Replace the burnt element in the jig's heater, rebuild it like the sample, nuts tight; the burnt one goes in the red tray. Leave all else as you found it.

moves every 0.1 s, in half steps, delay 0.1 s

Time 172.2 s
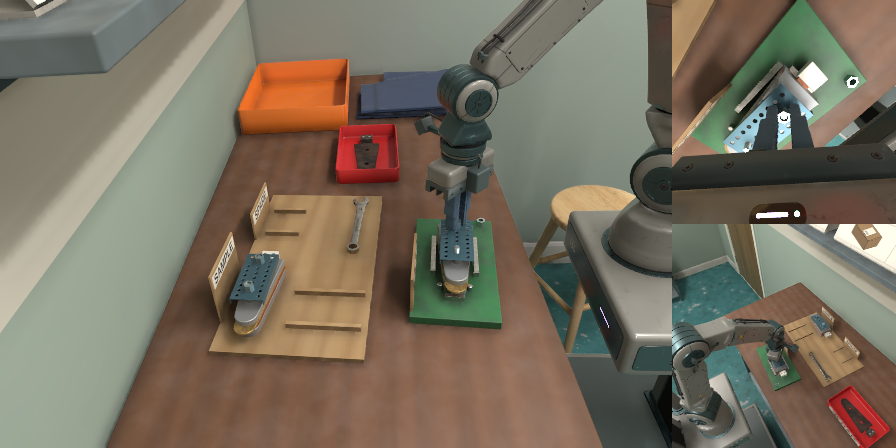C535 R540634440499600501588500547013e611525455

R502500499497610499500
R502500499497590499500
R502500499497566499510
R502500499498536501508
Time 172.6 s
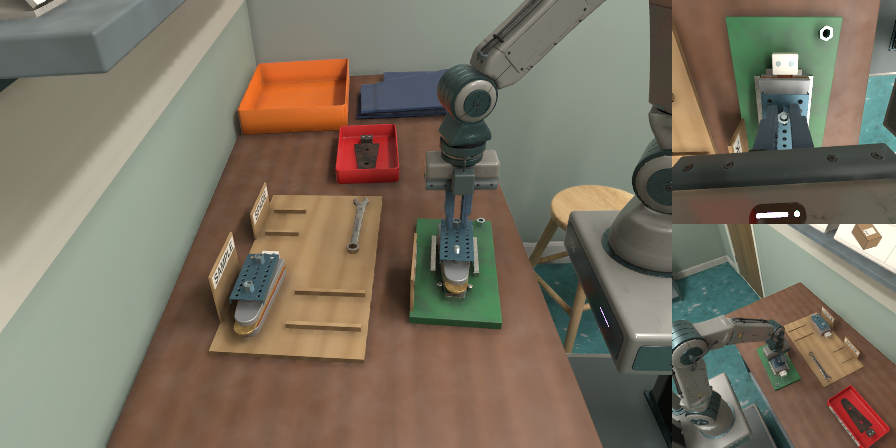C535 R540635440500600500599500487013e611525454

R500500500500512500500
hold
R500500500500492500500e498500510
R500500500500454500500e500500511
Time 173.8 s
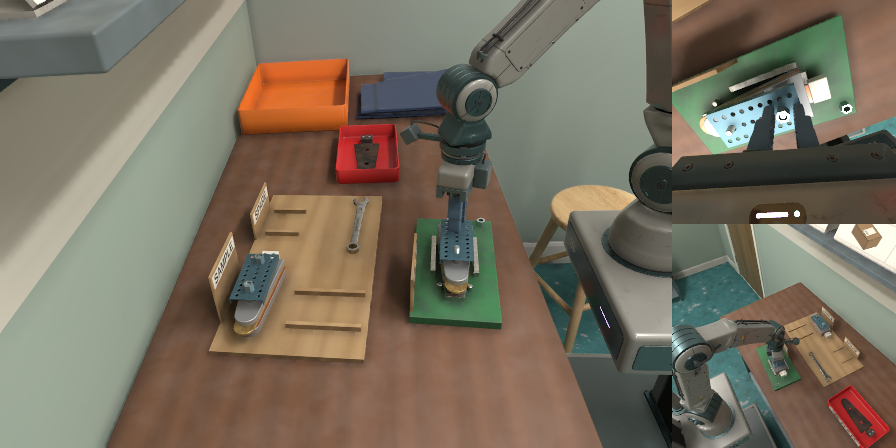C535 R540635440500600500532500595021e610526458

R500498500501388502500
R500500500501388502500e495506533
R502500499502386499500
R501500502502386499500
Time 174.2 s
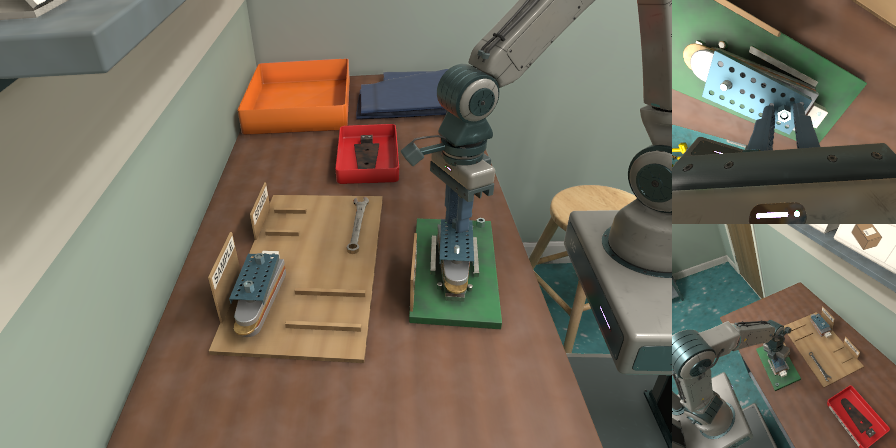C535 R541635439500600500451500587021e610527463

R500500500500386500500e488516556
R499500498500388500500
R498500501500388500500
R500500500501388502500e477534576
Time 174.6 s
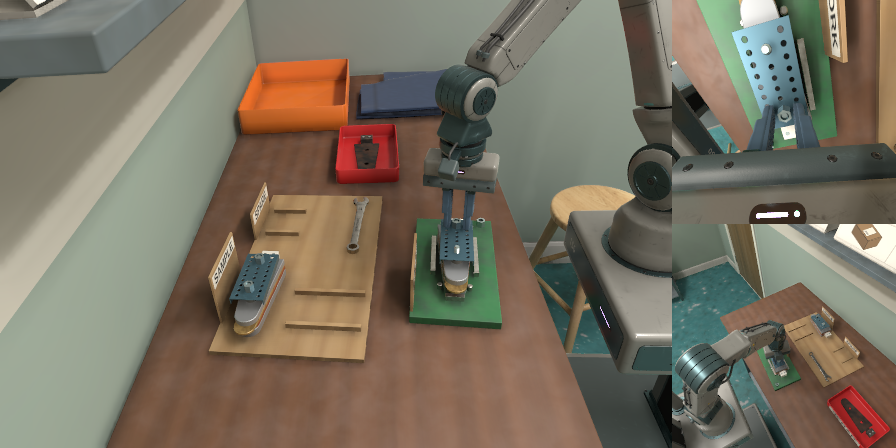C535 R540634439500600500402500522021e607530475

R500500500500386500500
R501500502500386500500
R500500500500388500500
R502500499500388500500
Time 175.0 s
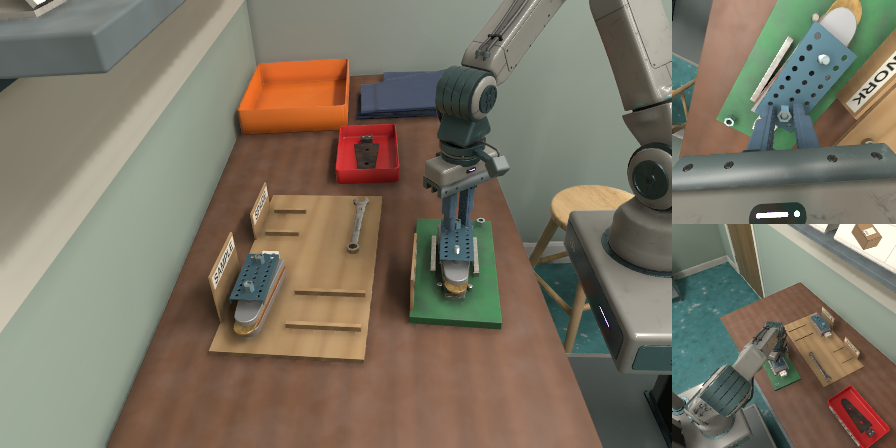C535 R540634439500600500419500442021e601539491

R500502500500388500500
R500502500500388500500
R500500500501390502500
R500500500500410500500
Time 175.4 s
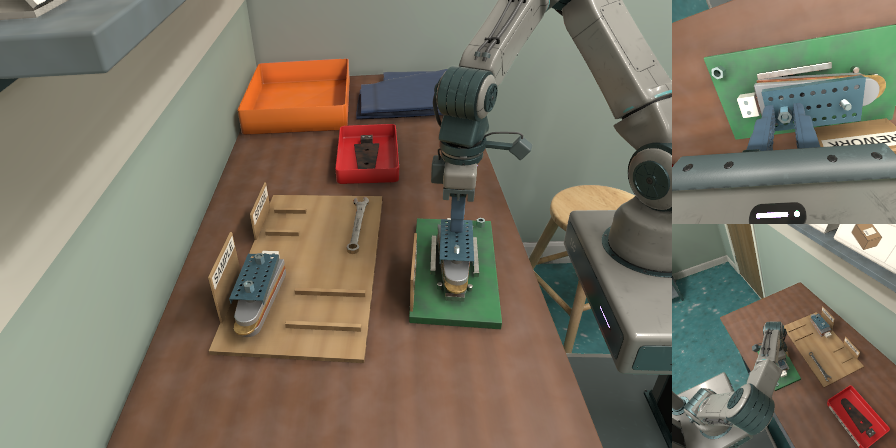C535 R540634440500600500488500401021e595551504

R502500499500434500500
R499500498500464500500
R500500500
hold
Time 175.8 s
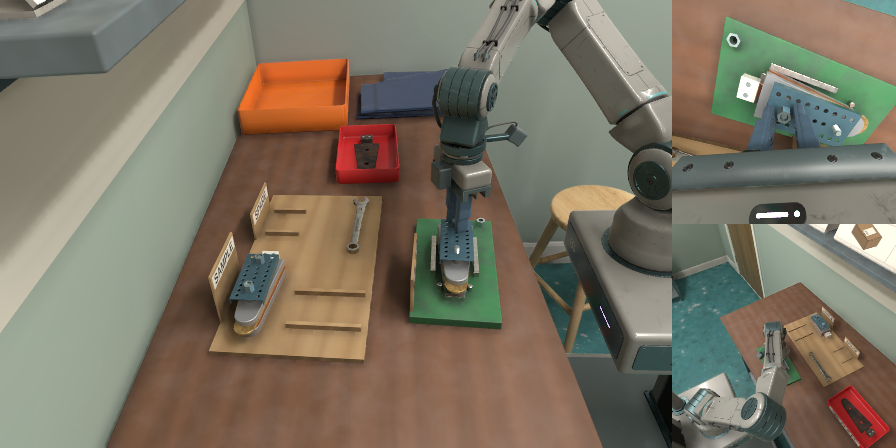C535 R540634439500600500529500404021e590559510

R502500499500500500486
hold
R500500500
hold
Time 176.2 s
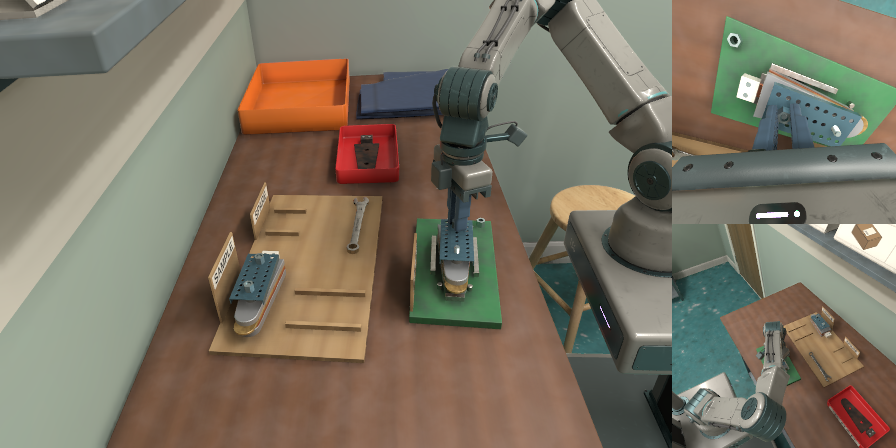C535 R541634439500600500529500404013e590559510

hold
hold
R500500500500546500500
R500500500500594500500
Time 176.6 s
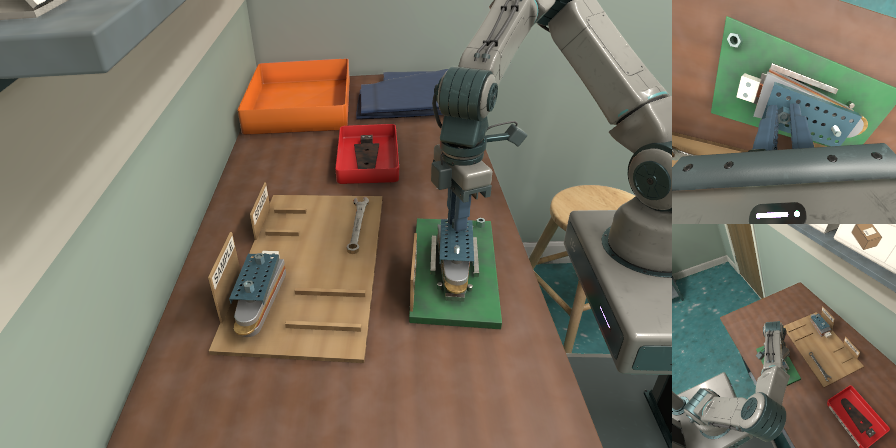C535 R541634439500600500526500403013e590559510

R500500500500614500500
R500500500500614500500
R498500501500612500500
R499500503500612500500
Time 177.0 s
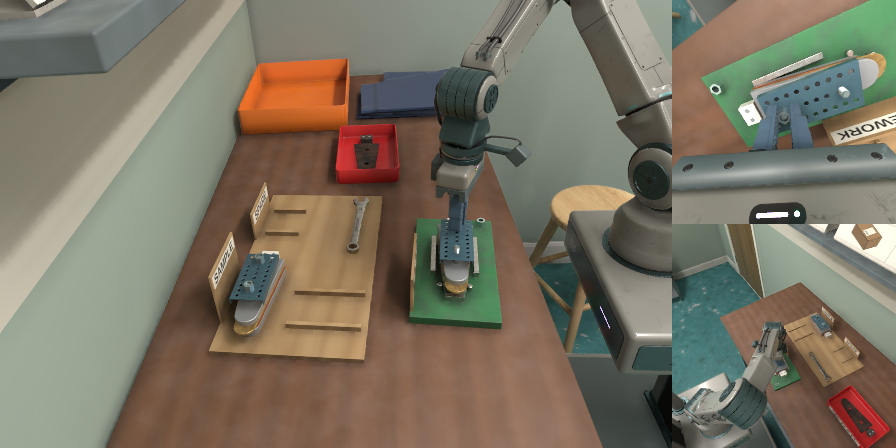C535 R541635439500600500447500415013e597546500

R499500503500614500500
R501500502500614500500e529456434
R501500502500612500500
R501500502499612498500
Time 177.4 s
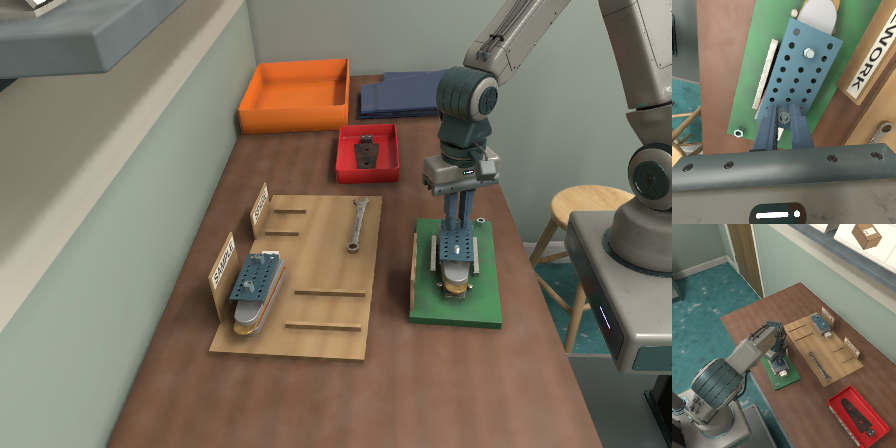C535 R540635439500600500402500483013e603536486

R502500504499614498500
R502500504500614500500
R502500504500614500500
R503500503499610498500
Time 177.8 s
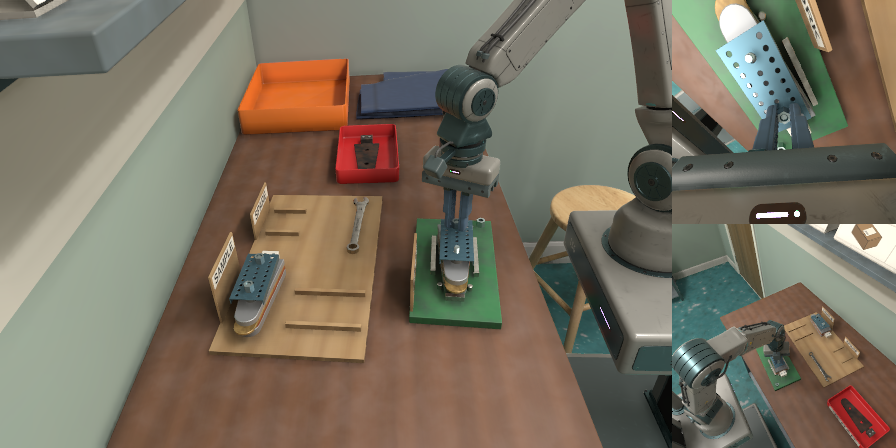C535 R540635439500600500421500561013e608529471

R503500503499600498500e508492464
R503500503501586497500
R503500503499570498500
R503500503499554498500
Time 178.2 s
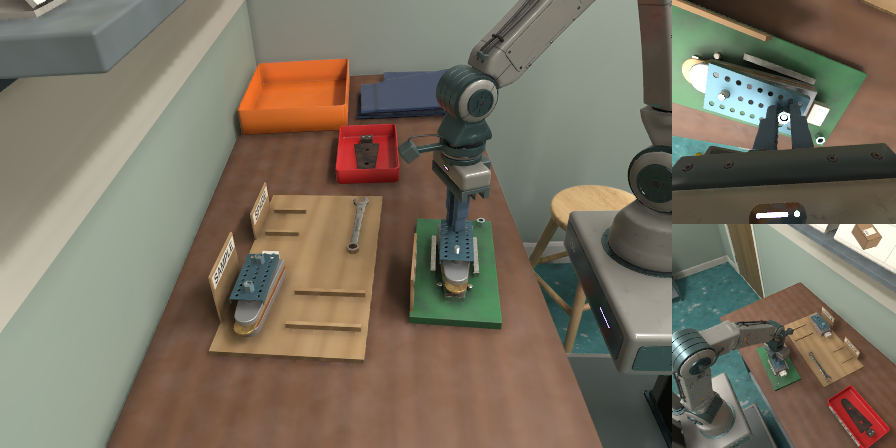C535 R540635439499600500479500598013e610527462

R503500501499532498500
hold
hold
hold
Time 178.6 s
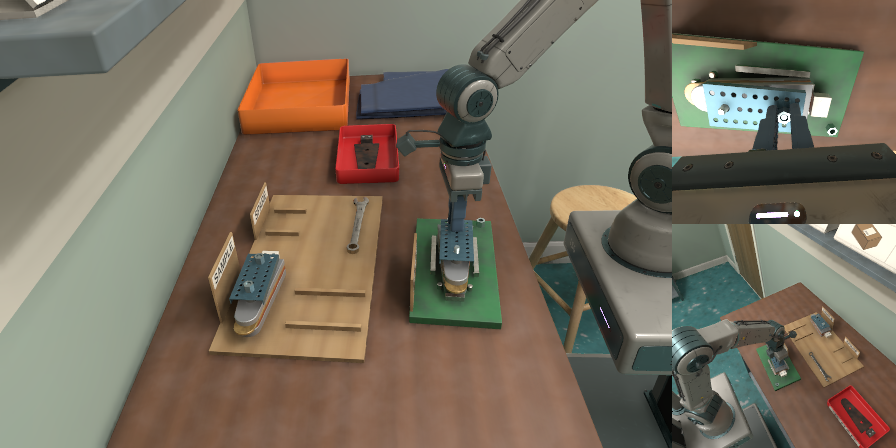C535 R540635439499600500499500600013e610526460

R503500501499546498500
R503500501499584498500
R504500500499564498500
R504500500499526498500
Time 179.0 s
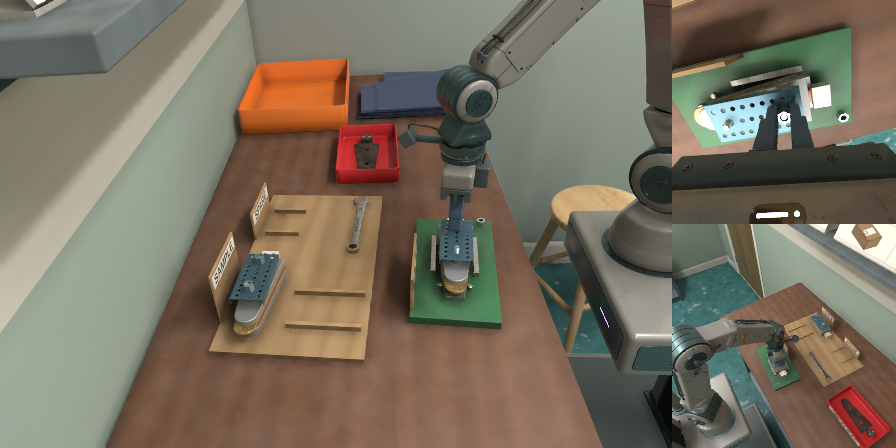C535 R540635439499600500534500594013e610526458

hold
hold
R504500500499548498500
R504500500499586498500
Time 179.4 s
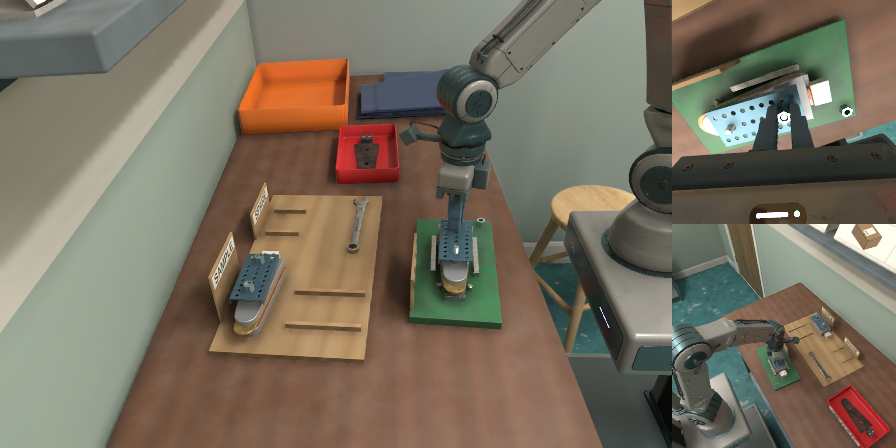C535 R540635439499600500542500591013e610526457

R504500500499568498500
hold
R503500501
hold
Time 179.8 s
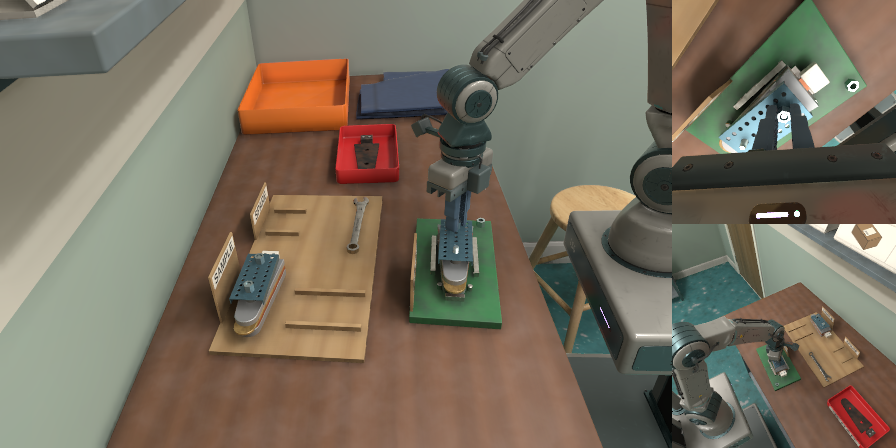C535 R540635439500600500572500570014e611526456

R503500501499504498512
hold
hold
hold
hold
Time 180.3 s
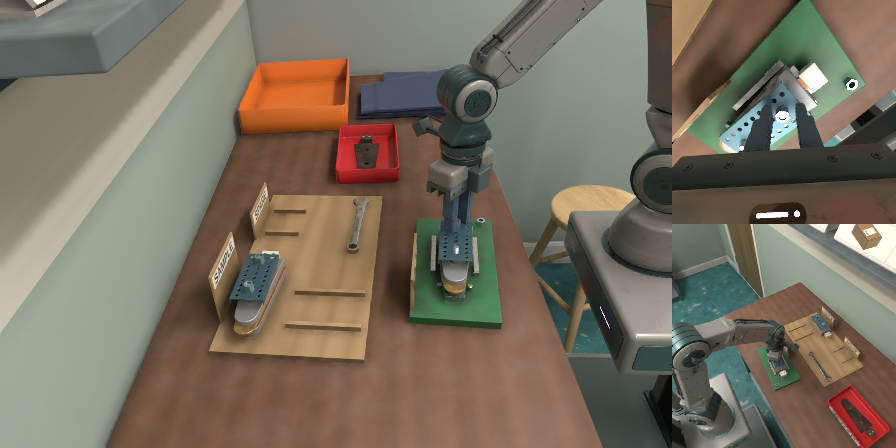C535 R540635439500600500573500568026e611526456

hold
R500484500
R503468503500492500500
R517464519501460502500
R531470539500426500500
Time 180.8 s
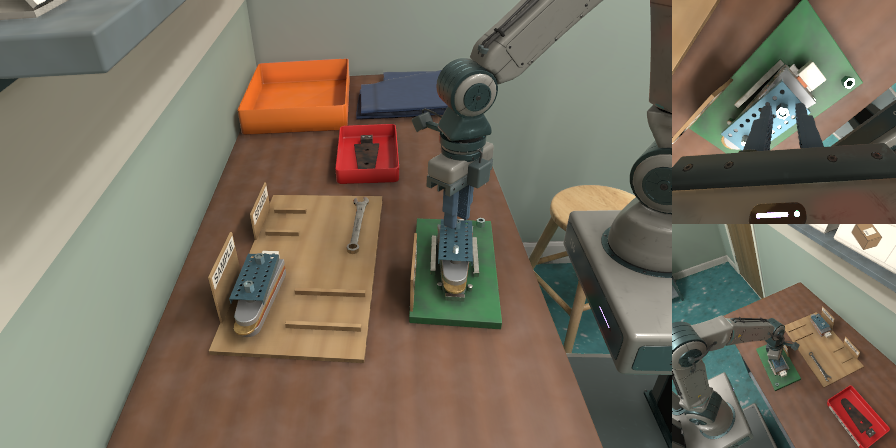C535 R541631440500600500572500570026e613525454

R544482553500410500500
R550494561500408500500
R549512559502406499500
R543528551502400499500
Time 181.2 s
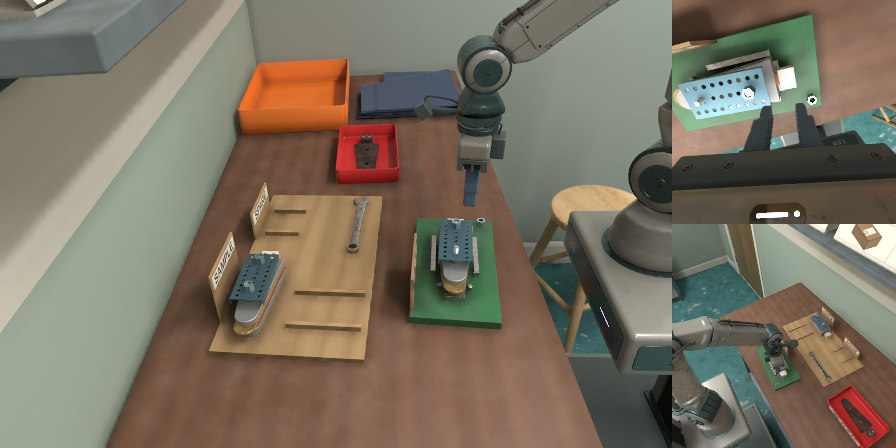C535 R549627450500600499521501598026e624523444

R528544533502406499500
R513552514502422499500
R502542504500450500500
R500518500500478500500
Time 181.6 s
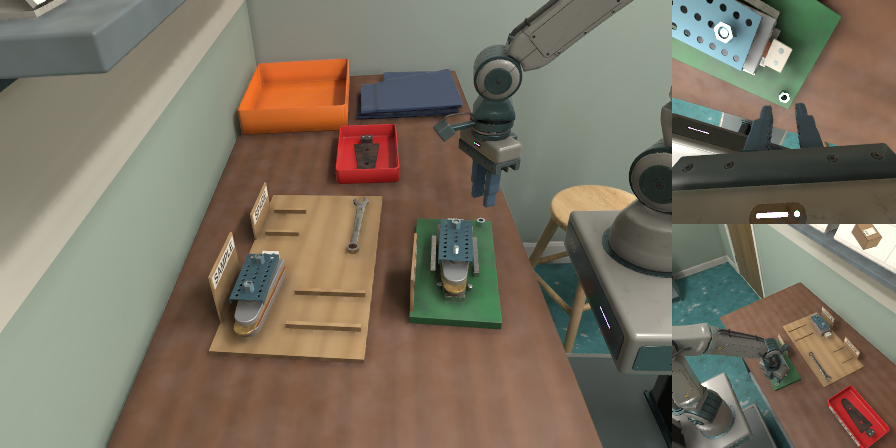C535 R555636457500600500456500590026e624523446

hold
hold
R498504501
R500520500
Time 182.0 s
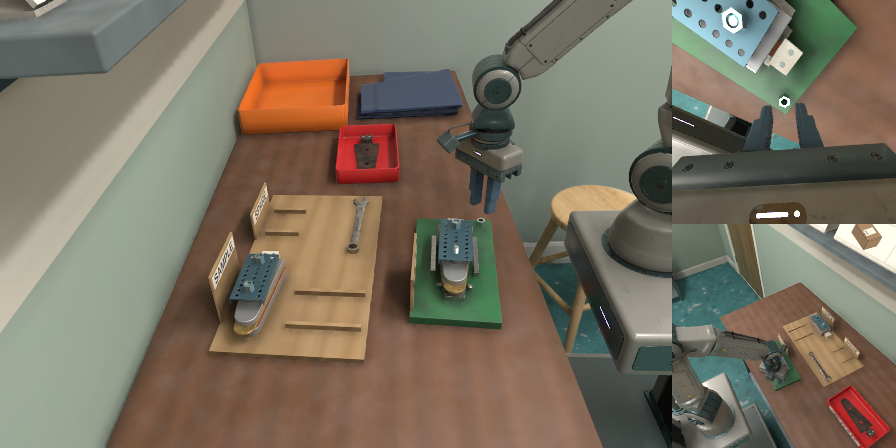C535 R555638457500600500448500585026e623523447

R500538500
R501542502
R502536499
R502522499
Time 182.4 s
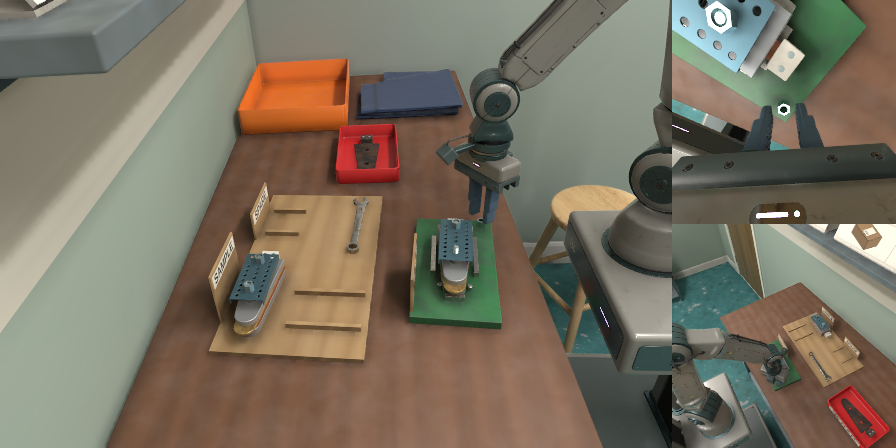C535 R555644457500600500448500585026e618524452

R500510500
hold
hold
R500500500500500500482
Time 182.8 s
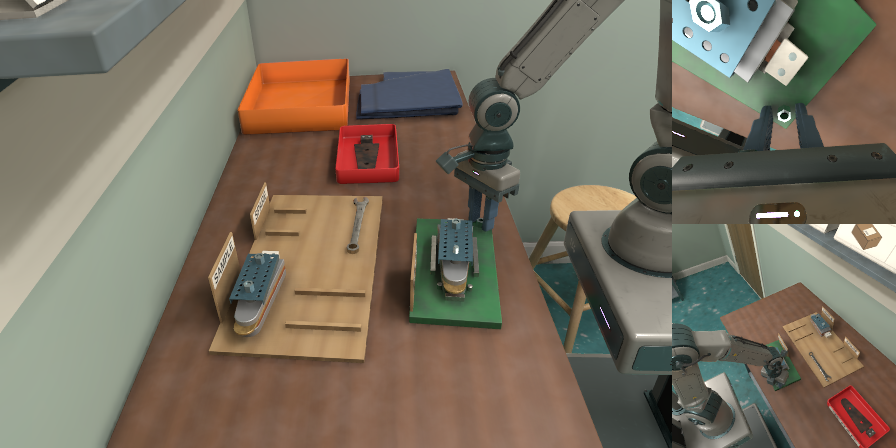C535 R555647457500600500448500585026e615525455

hold
hold
hold
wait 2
R500470500
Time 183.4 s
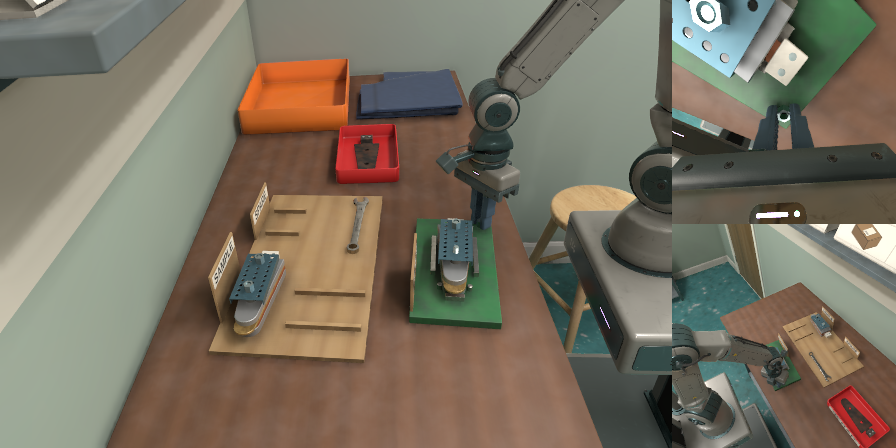C535 R555647457500600500448500585013e615525455

R500438500500494500500
R500412500500460500500
R497404497500424500500
R486418473500404500500
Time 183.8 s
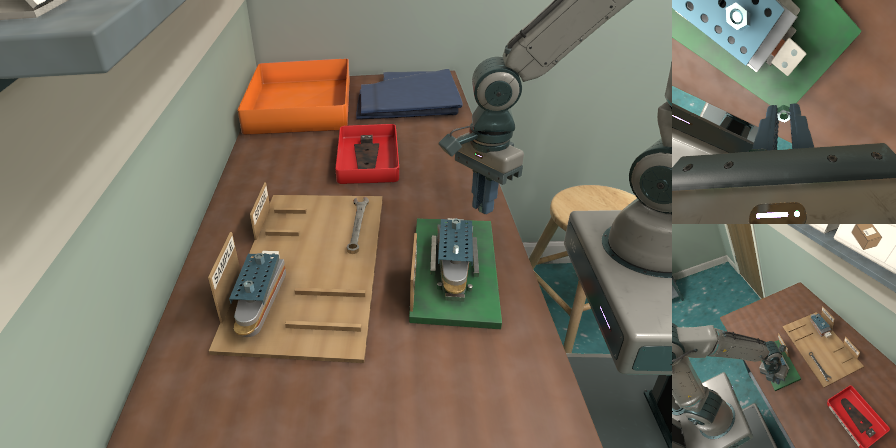C535 R555634457500600500432500574013e627523443

R473444444502396499500
R459474420502396499500
R450492404500398500500
R448500399498400501500
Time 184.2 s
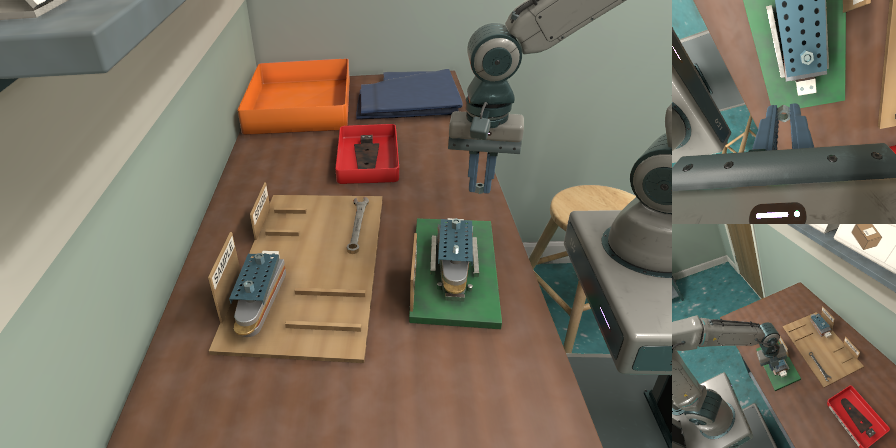C535 R550623447500600501401500517013e627523442

R448502400498402501500
R458506418498414501500
R468510440500434500500e443510530
R483508468500464500500e465506520
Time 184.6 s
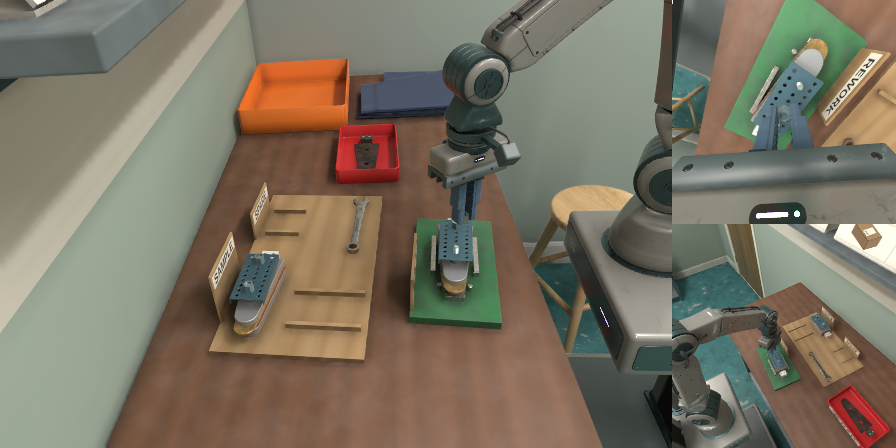C535 R540624427500600500414501449013e614525449

R494504492498488501500e489502509
hold
hold
R500520500
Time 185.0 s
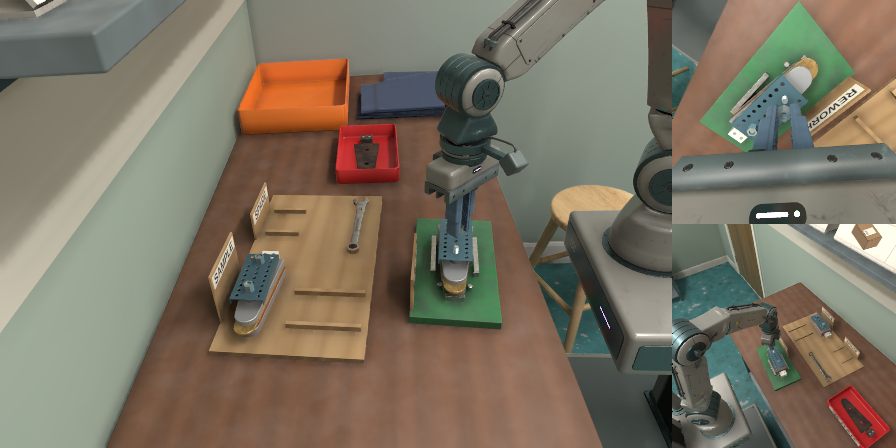C535 R538625423500600500424500435013e610525452

R498540501
R498538501
R500522500
R502514499
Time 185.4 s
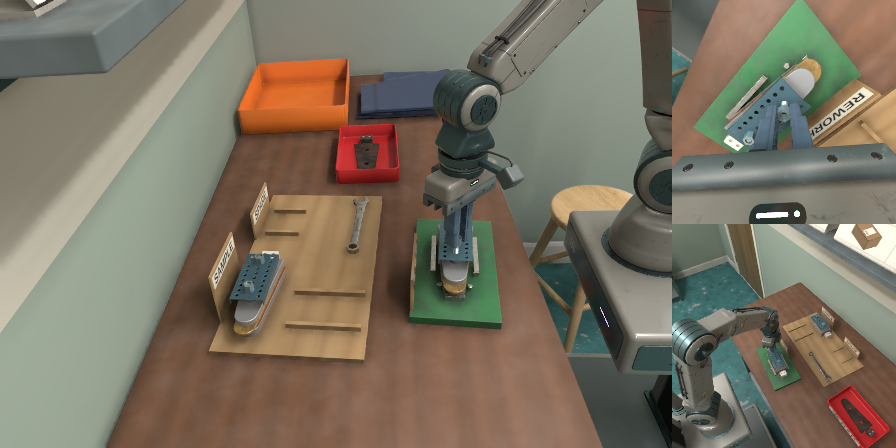C535 R537631423500600500424500436013e605527454

R501512502
R499508503
hold
hold
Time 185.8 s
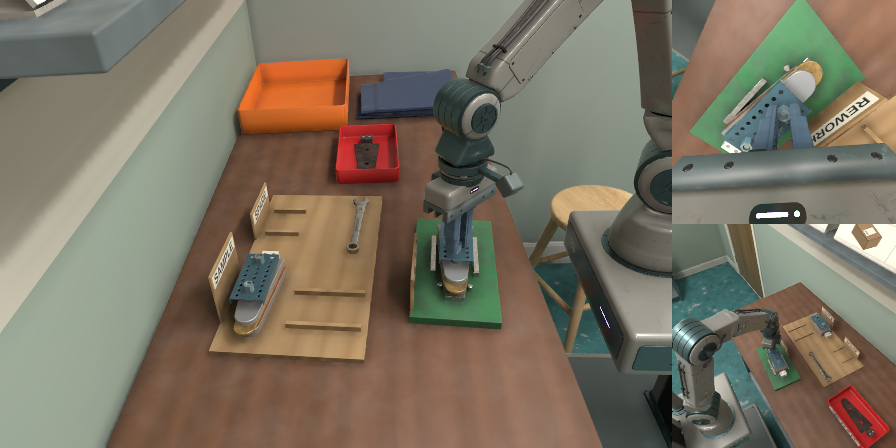C535 R537633423500600500424500435013e604527455

R498502501500546500500
R498502501500592500500
R498502501500612500500
R498502501500614500500
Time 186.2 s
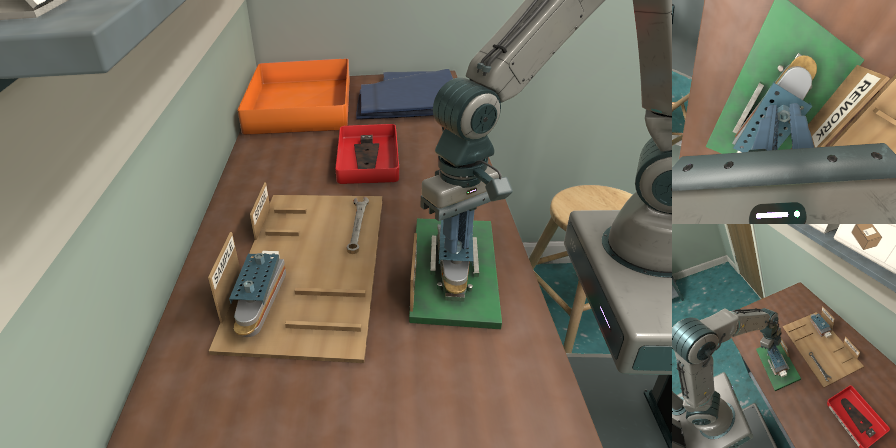C535 R537633423500600500407500463013e604527453

R499502503500616500500
R499502503500616500500
R499502503500616500500
R498502501500616500500
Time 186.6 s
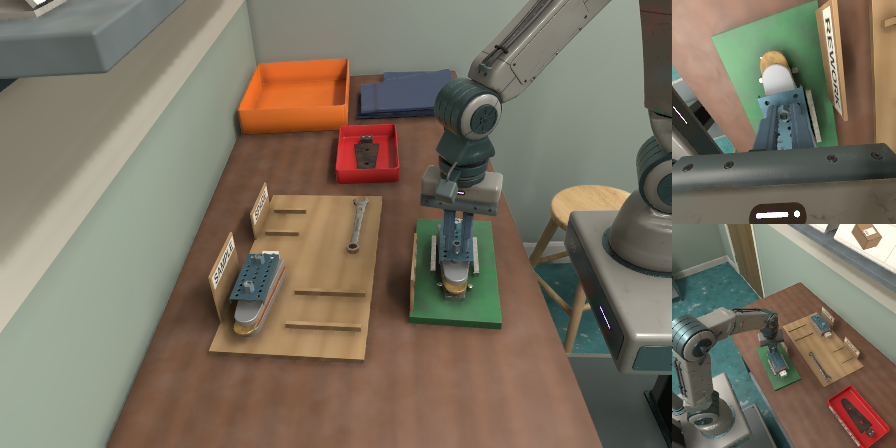C535 R537633423500600500410500544013e606526450

R498502501500614500500
R499502503500614500500
R499502503500616500500
R499502503498616501500
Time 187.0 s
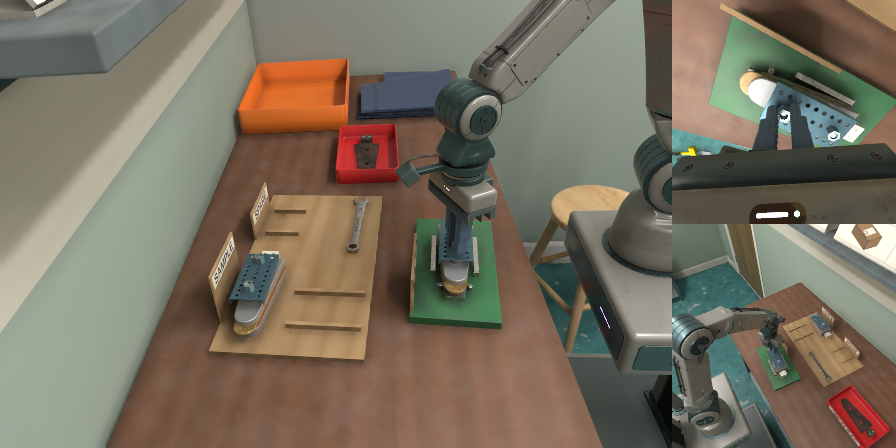C535 R537633423500600500472500596013e606526448

R499502503498616501500
R499502503498616501500
R499502503500614500500
R499502503498614501500
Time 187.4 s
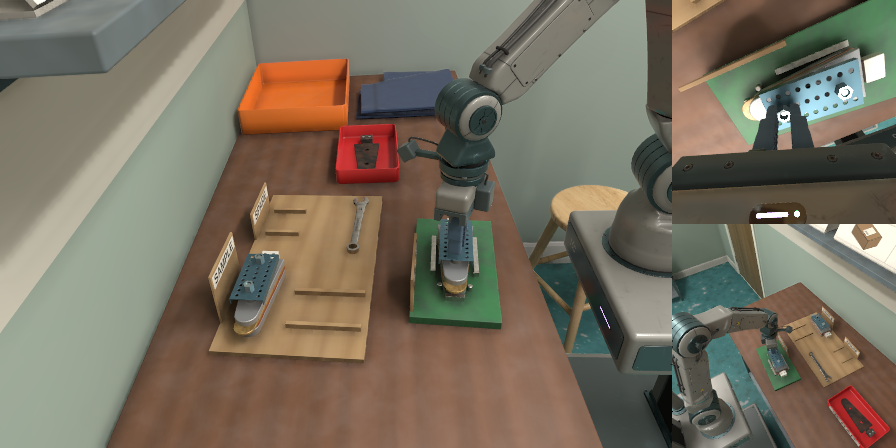C535 R537633423500600500553500585013e607526447

R499502503498616501500
R499502503500616500500
R499502503500616500500
R499502503498612501500
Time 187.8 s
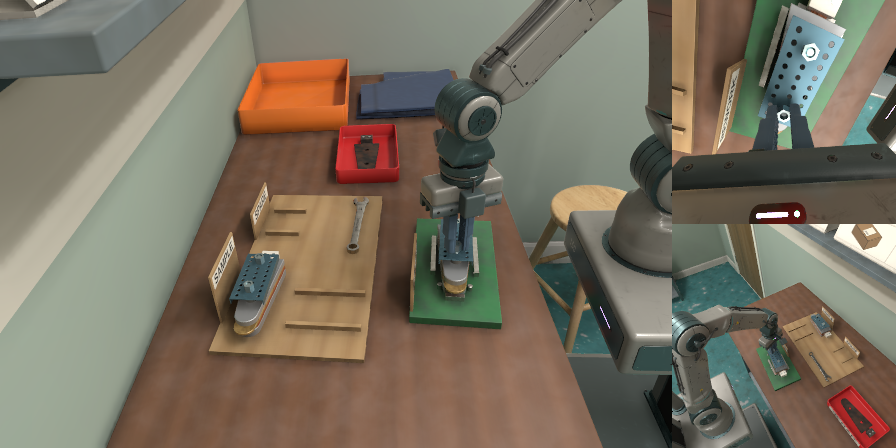C535 R537633423500600500598500518013e607526445

R499502503498600501500
R499502503500582500510
R499502503500548500508
hold
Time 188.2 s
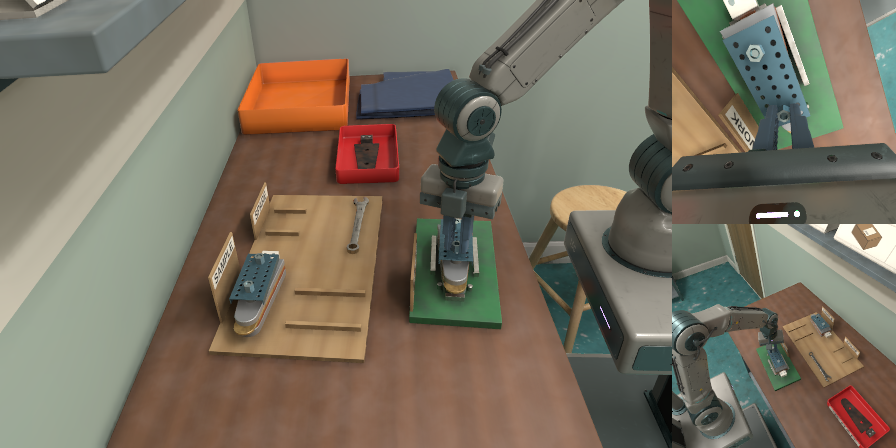C535 R537633423500600500586500448019e607526444

hold
R500500500500494500500
R500500500500454500500
R502500499500412500500
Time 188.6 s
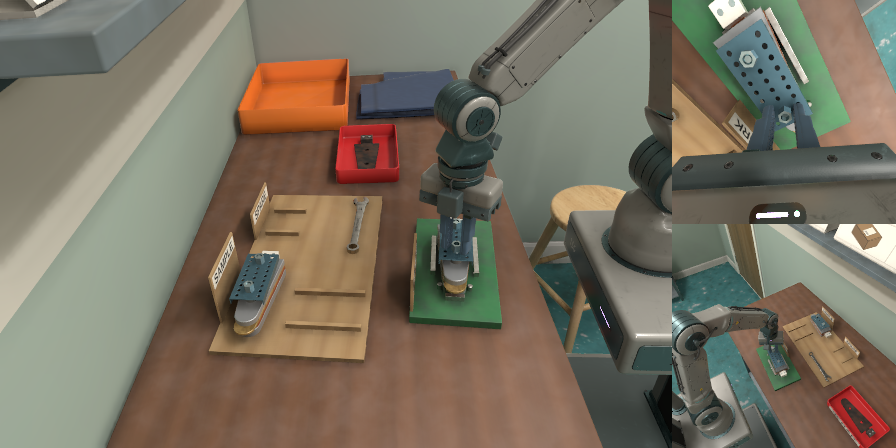C535 R537634423500600500583500444021e607526444

R502500499500390500500e499500512
R500500500500386500500
R498500501500386500500
R500500500500386500500
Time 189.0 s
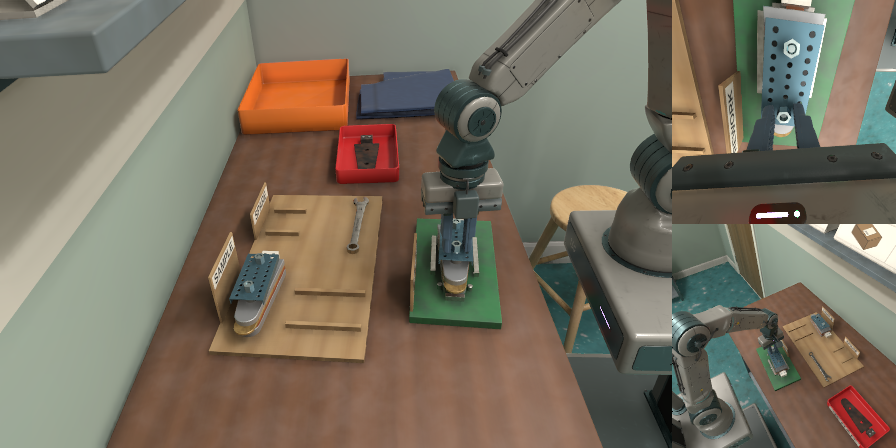C535 R537634423500600500599500513021e607526446

R500500500500388500500
R501500502500388500500
R500500500500386500500
R500500500500386500500
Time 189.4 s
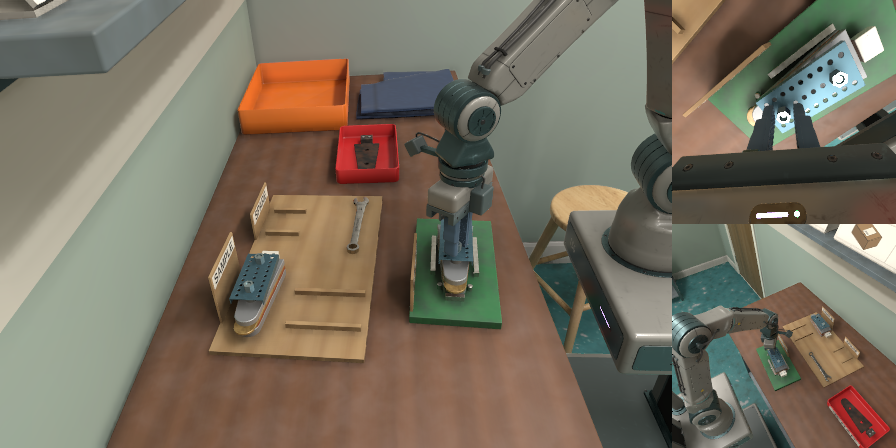C535 R537634423500600500557500582021e606526447

R500500500500386500500
R500500500501386502500
R500500500501386502500
R500500500502386499500
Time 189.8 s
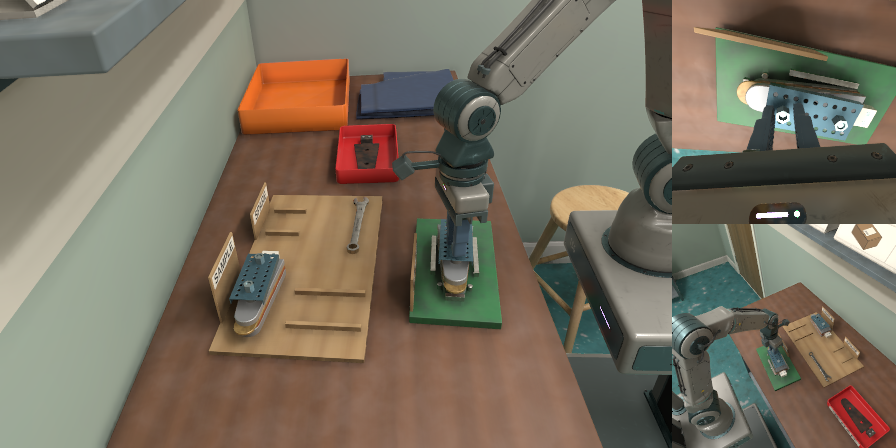C535 R537634423500600500477500597021e606526448

R500500500502386499500
R500500500500388500500e496502515
R501498502500388500500
R501500502500386500500
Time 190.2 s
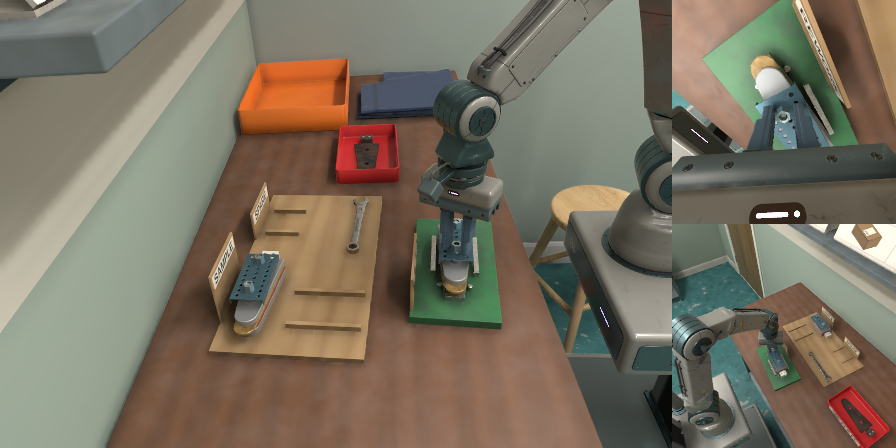C535 R537634423500600500412500548021e605527450

R499500498500386500500
R500500500501386502500
R500500500501386502500
R500500500500388500500
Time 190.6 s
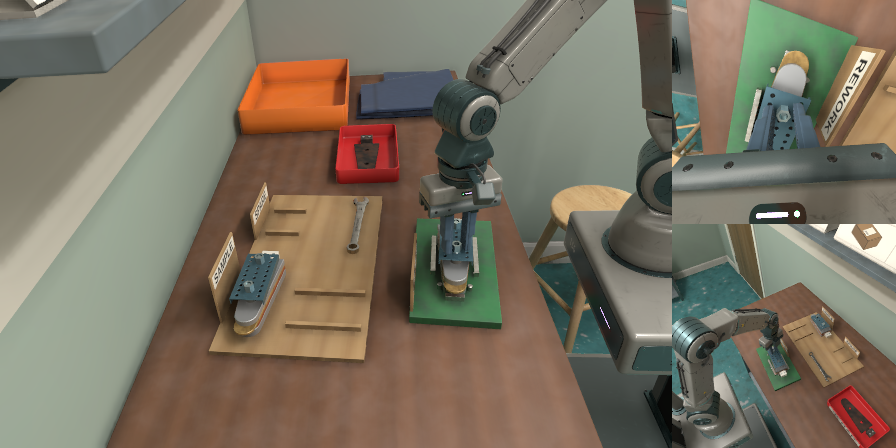C535 R537634423500600500406500467021e604527453

R500500500500388500500e491504524
R500500500500390500500
R501500502500408500500
R500500500500434500500
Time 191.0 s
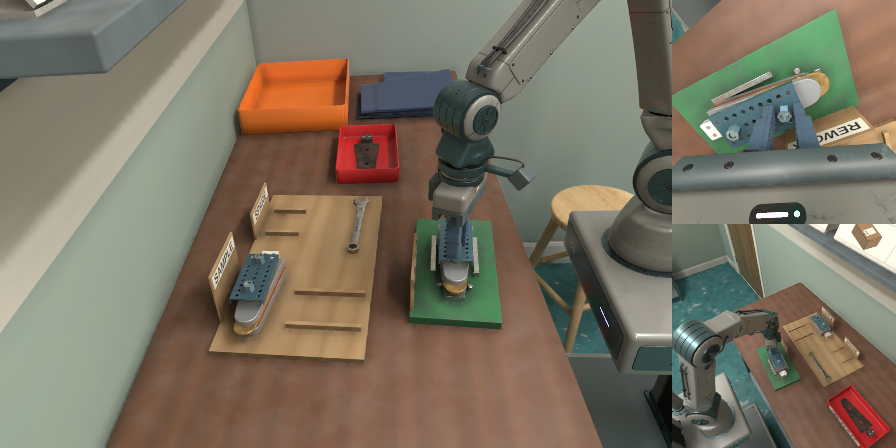C535 R537634423500600500460500408021e603528457

R500500500500464500500
hold
hold
R500500500500500500486
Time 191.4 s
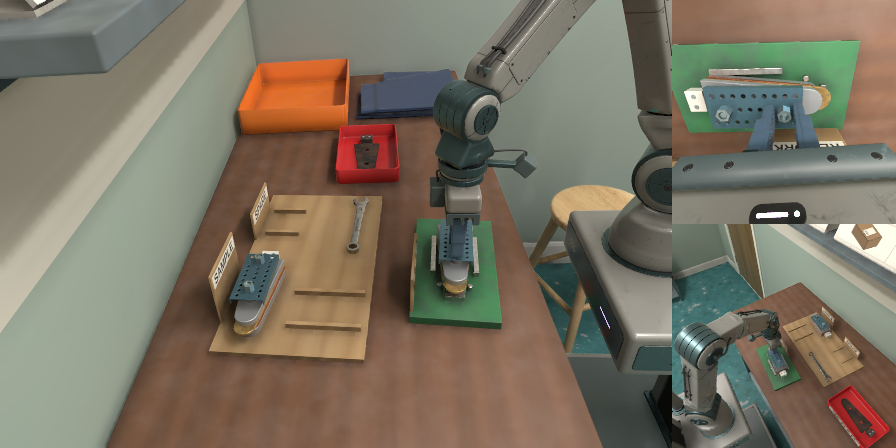C535 R537634423500600500491500400021e602528459

hold
hold
hold
hold
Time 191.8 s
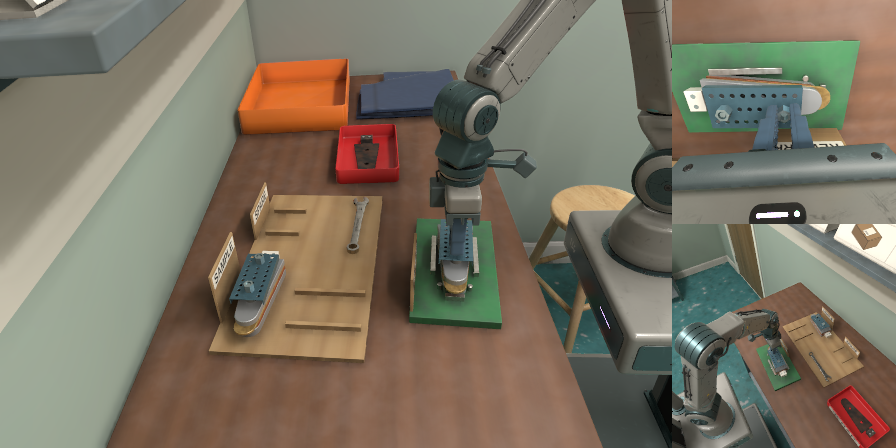C535 R537634423500600500491500400013e602528459

hold
R501500502500548500500
R501500502500594500500
R501500502500612500500
